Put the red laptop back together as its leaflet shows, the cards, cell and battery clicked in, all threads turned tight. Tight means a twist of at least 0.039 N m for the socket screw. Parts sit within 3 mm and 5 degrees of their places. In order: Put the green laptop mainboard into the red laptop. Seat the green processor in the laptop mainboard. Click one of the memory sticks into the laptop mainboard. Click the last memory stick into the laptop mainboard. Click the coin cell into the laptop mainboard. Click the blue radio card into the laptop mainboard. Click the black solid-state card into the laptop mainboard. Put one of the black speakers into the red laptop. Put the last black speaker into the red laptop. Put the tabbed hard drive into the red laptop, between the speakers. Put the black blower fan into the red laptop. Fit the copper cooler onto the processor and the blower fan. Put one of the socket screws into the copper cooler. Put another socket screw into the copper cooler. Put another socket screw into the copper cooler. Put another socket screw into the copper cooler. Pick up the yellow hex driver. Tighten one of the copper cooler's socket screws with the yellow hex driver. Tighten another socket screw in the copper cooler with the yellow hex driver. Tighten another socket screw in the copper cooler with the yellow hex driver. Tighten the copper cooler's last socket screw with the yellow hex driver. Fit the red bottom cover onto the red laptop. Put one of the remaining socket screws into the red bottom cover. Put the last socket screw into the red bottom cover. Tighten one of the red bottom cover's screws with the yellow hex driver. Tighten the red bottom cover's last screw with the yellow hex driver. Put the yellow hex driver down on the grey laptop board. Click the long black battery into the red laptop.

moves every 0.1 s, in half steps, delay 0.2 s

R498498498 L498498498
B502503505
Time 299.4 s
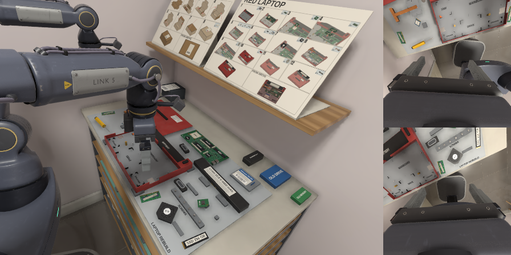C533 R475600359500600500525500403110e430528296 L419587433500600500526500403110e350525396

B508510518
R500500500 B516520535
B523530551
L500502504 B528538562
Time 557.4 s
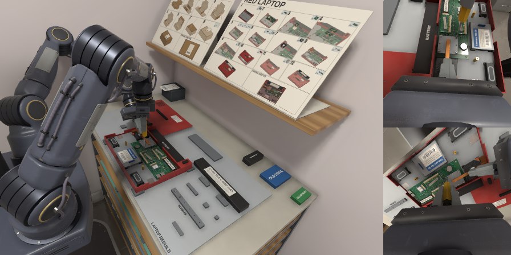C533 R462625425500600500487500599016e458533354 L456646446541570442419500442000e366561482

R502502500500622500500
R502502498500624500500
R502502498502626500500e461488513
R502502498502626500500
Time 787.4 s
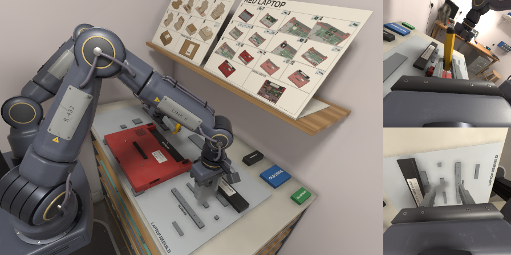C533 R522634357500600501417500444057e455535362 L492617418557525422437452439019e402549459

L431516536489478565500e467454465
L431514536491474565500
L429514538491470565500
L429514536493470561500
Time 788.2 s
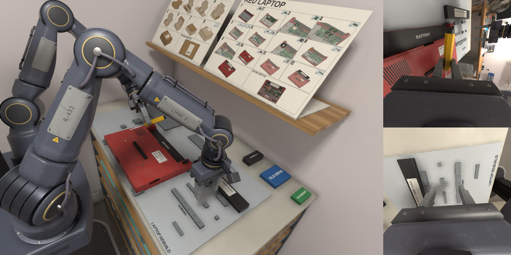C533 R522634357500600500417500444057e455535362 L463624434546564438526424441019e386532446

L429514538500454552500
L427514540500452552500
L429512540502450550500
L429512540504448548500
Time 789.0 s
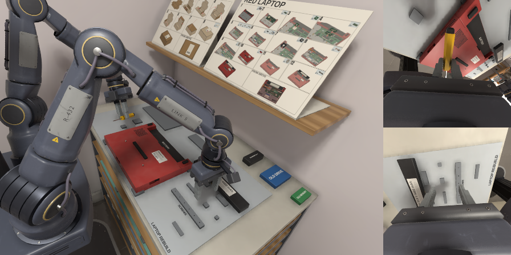C533 R522634358500600500417500444057e455535362 L433630451525590465595470490019e372524435

L429510540515440533500e480492476
L427510540515438531500
L427510542516436529500
L427512540520436526500
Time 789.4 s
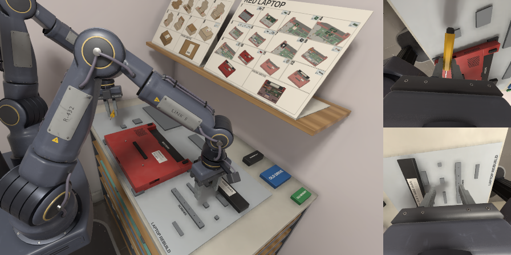C533 R522634358500600500417500444057e455535362 L418633459513598482595492531019e367522430

L435518536520444520500
L446530529517454517500
L467556519511472509500
L489574507504488504500
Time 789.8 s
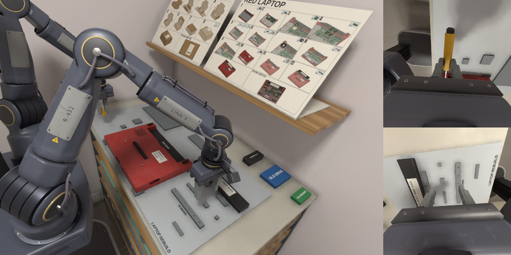C533 R522634358500600500417500444057e455535362 L404637467502600498576500565019e368522426

L496574500
L498556498
L498536498
L500522498
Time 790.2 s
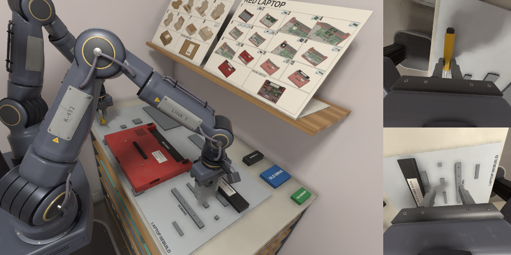C533 R523634358500600500417500444057e455535362 L403651468500600500572500569019e383526432

L500510498
hold
hold
hold
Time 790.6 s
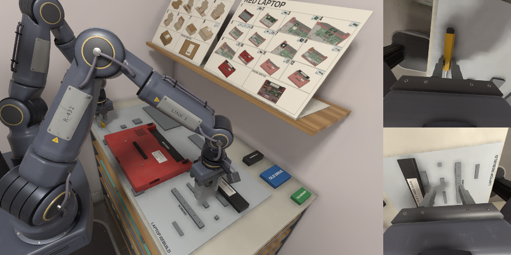C533 R522634358500600500417500444057e455535362 L403654468500600500572500569019e385527434

hold
R498498500
hold
hold
hold
L498498498500500500510
L498498498500500500508
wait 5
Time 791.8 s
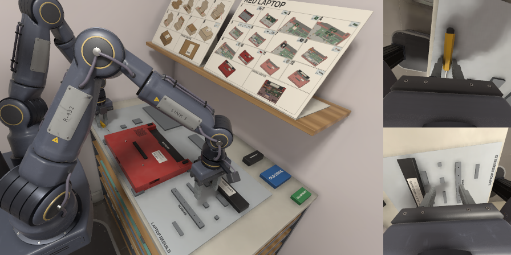C533 R522634358500600500417500444057e455535362 L403654467500600500572500569027e385527434

hold
R507502515 L500474500
R519506535 L500448500500502500500
R533510557 L502426500500510500500
R542514573e528544548 L500424500500522500540
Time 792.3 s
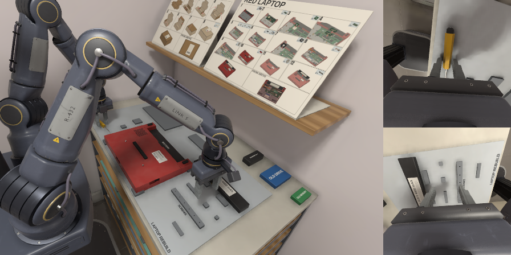C533 R524634361500600500417500444057e456537364 L403649468500600500572500569027e381525431

R547516582 L500446502500542500540
R547516584 L500474502500560500540
R542516575 L500488502500572502540
R533516559 L500490502502574500540
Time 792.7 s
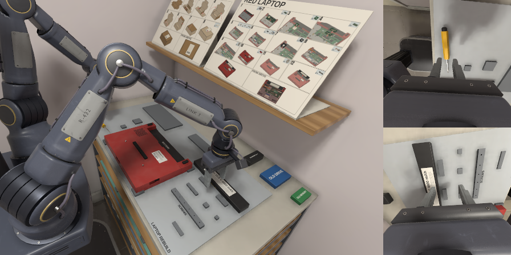C533 R534638378499600500417500444057e462547373 L403638468500600500589500546027e368522428

R521518538 L500490502500576500540
R509518515 L500490502500572500528
R502512502 L502490502500574500500
R498504498500500498500 L502490502500574500500
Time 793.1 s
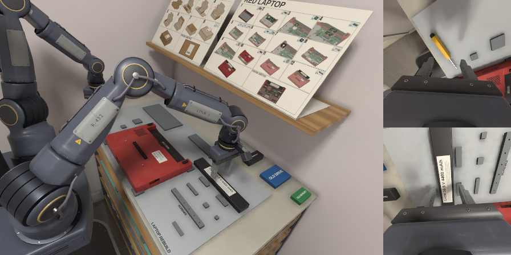C533 R539642387499600500417500444057e467553377 L404636469500600500600500494080e363522431

L502490504500574500500
L502490502500572500500
R500498498 L500490502500566500500
L500492502500560500500
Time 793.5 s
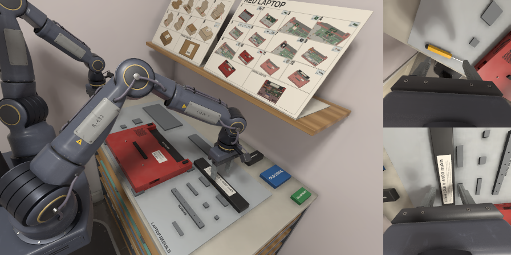C533 R539642387500600500417500444057e466554377 L404635470500600500583500445080e360523433

L500494502500546500500
L500496500500530500500
L500496498
L500498498500504500500
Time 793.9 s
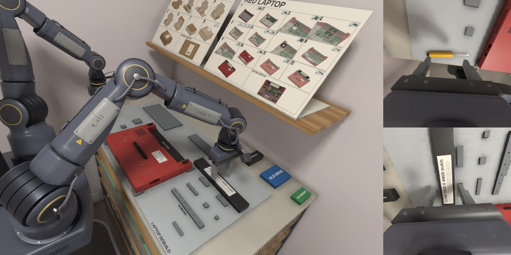C533 R539642387500600500417500444057e466554377 L405634470500600500560500420080e359523433

hold
hold
hold
hold
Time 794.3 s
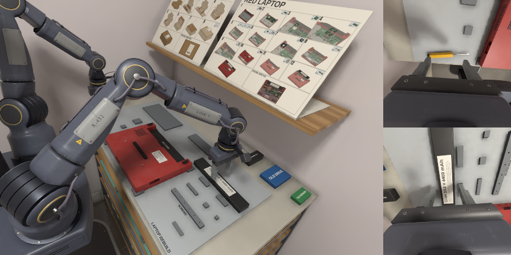C533 R539642387500600500417500444057e466553377 L405633470500600500558500419080e359523433

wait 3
R500510500
R500524500
R500532498
R500530496
R500524498
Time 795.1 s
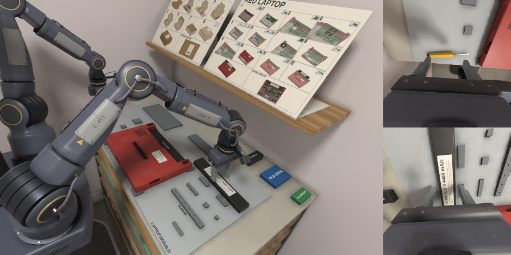C533 R539646387500600500417500444057e468555378 L405633470500600500558500419080e359523433

R498518500
R498510500
hold
hold
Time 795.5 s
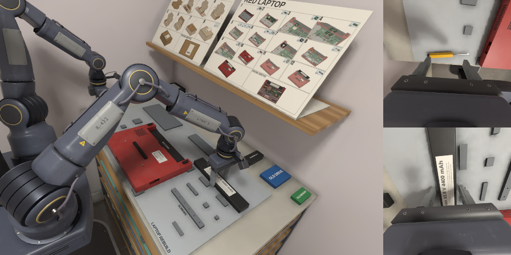C533 R539651387500600500417500444057e469557378 L405633470500600500558500419080e359523433

R498498498500500500460
R498498498500500500460
R500498498500500500460
R500498498
hold
R498500498500500500460
R498500498500500500490
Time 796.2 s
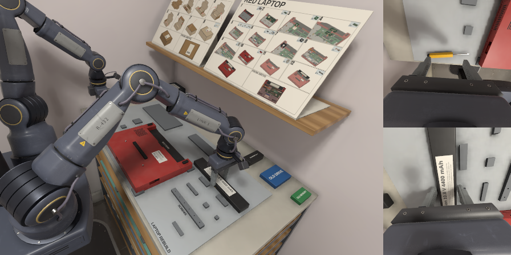C533 R539651387500600500417500444047e469557378 L405633470500600500558500419080e359523433

R498500498500500500490
R498500498500500500490
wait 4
R498476498
R496448500
R491424509e475472494
R477420518e466470499
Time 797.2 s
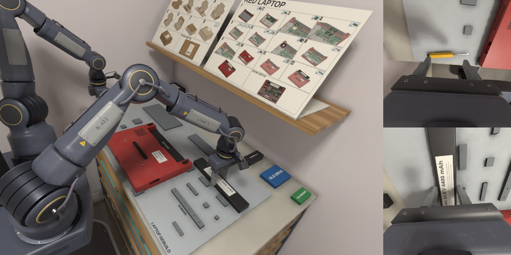C533 R539648386500600500417500444047e468555377 L405634470500600500558500419080e359523433

R453442540e453472512
R429472562e442476523
R416496573500498500500e436484529
R412498574e434488528
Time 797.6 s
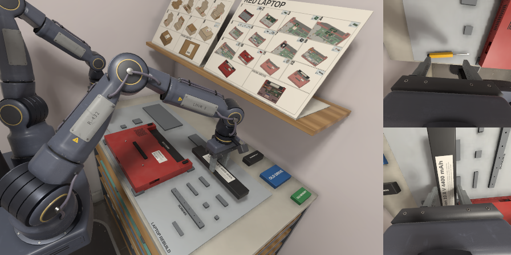C533 R532635393500600500417500444047e457549379 L405633470500600500558500419080e359523433

R412498576e434492528
R408498578e434494526
R412498576500498500500e438498523
R412496574e440502521
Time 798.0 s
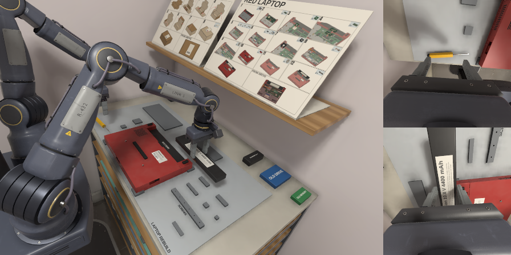C533 R514635409500600500418500443047e443547385 L405633470500600500558500419080e359523433

R414496573e442506521
R412498576502498502500e444510521
R419506569
R433514558
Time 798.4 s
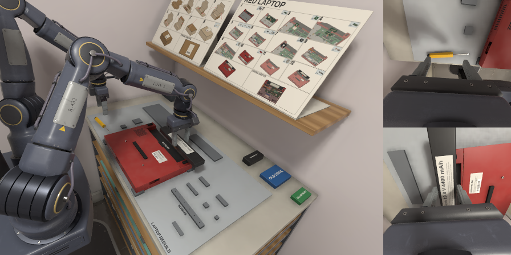C533 R495635424500600500418500443047e430548389 L405633470500600500558500419080e359523433

R461522533
R483524511
R498518498
hold
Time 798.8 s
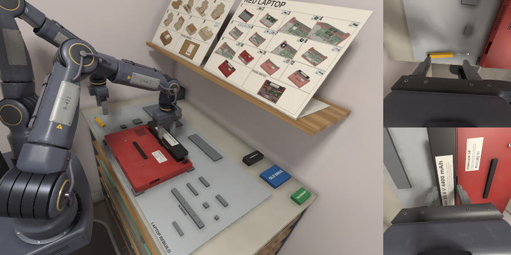C533 R484639435500600500419500442047e425550392 L405633470500600500558500419080e358523433

hold
hold
hold
hold
R500496496
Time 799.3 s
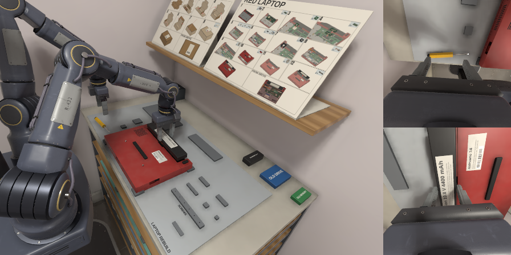C533 R484641435500600500419500442047e425551392 L405633470500600500558500419080e358523433

hold
hold
R500496498
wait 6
R500498500502498500500
R500500500
R500502500502500502500
R500502498
R501502494
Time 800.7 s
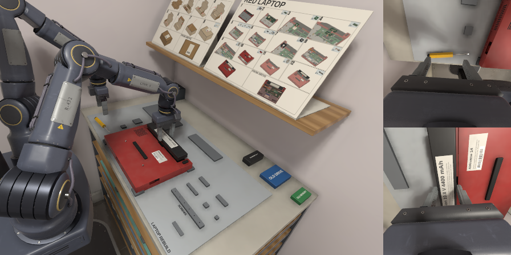C533 R484641435500600501419500441047e426551392 L405633470500600500558500419080e358523433

R503500492
R503500494500500498500
R500504496498500496500
R500510498
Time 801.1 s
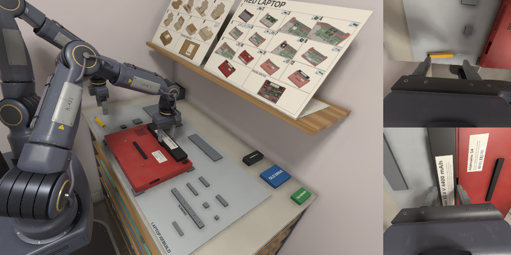C533 R484642434499600501419500442047e426551392 L405633470500600500558500419080e358523433

R498514498
R498512498
R496510498
R498506498
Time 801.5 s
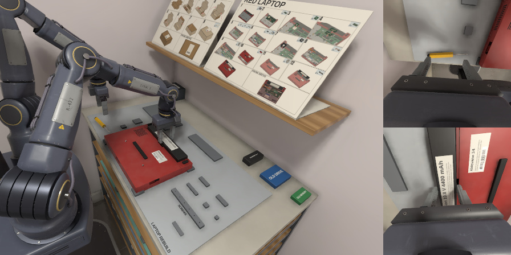C533 R484645434500600500419500441047e426552393 L405634470500600500558500419080e358523433

hold
hold
hold
R500498498500500500510
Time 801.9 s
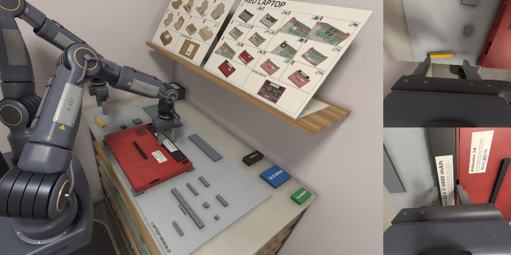C533 R484646435500600500419500441047e426553394 L405633470500600500558500419080e358523433

R500498498500500500506
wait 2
R500498496
R500494496
R500490498
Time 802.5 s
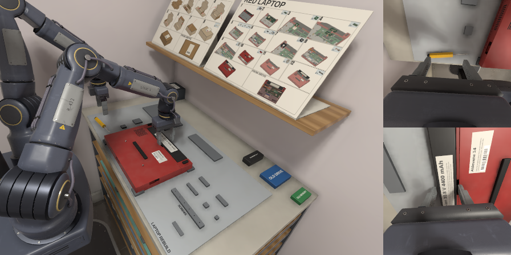C533 R484646435500600500419500441053e426553394 L405634470500600500558500419080e359523433

R500492498
hold
hold
R498498498500500500469
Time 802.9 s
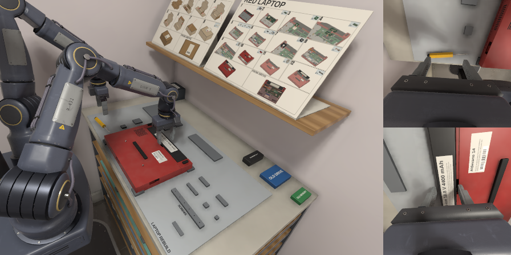C533 R484645434500600500419500441053e426552393 L405633470500600500558500419080e359523433

hold
hold
hold
hold
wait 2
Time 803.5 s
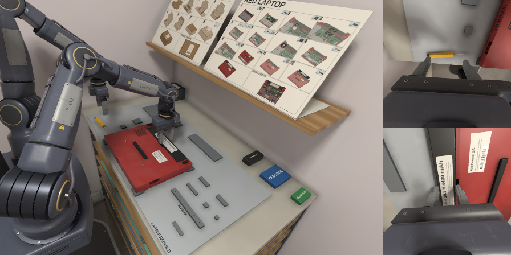C533 R484645434500600500419500441026e426552393 L405633470500600500558500419080e359523433

hold
R500502498
R500506498
R500510498
R500512496
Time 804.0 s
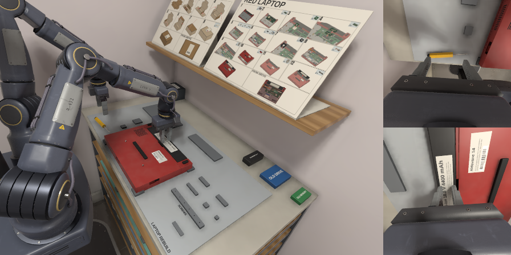C533 R484646435500600500419500441022e426553394 L405633470500600500558500419080e359523433

R500516496
R500526496
R500530496
hold
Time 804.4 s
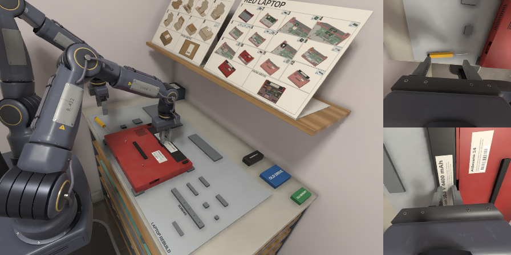C533 R484646435500600500419500441022e426553394 L405633470500600500558500419080e359523433

hold
R500512496
R500490496
R500456496
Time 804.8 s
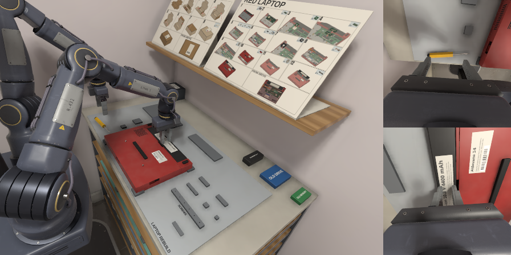C533 R484646435500600500419500441022e427553394 L405634470500600500558500419080e359523433

R501424494502500498540e486472481
R504420478500500500540
R510434457500500500540
R519446434500500500540
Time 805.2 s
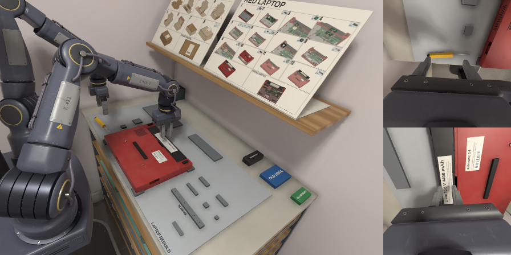C533 R484635433500600500419500441022e424548390 L405633470500600500558500419080e359523433

R522456422500500500540
R522466424500500500532
R520472432
R514478449
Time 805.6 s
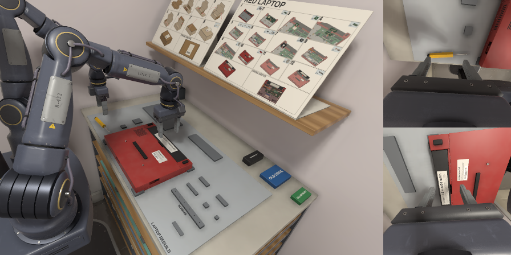C533 R488625419500600500419500442077e425539381 L405633470500600500558500419080e359523433

R507486467
hold
R501498494
hold
